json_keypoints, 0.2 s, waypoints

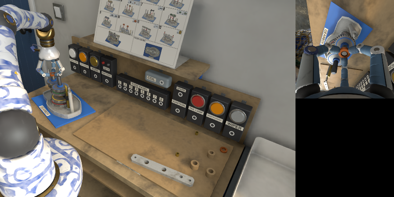R 472 425 146, -2 -1 -100, 96 -29 -1, 25, tips 0 -21 132, 17 9 132, -18 9 132. Base. Camera -122 -467 685, 72 43 -55, 54 -84 7
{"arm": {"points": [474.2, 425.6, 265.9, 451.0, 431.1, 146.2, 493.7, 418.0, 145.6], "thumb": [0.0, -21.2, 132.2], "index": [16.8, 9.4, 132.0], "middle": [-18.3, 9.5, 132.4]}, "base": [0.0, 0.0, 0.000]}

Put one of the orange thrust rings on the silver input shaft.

{"arm": {"points": [473.3, 424.5, 255.7, 458.7, 428.7, 135.7, 487.8, 419.7, 135.7], "thumb": [0.0, -19.0, 130.4], "index": [11.2, 6.5, 128.7], "middle": [-12.8, 7.8, 129.4]}, "base": [0.0, -0.3, -0.001]}
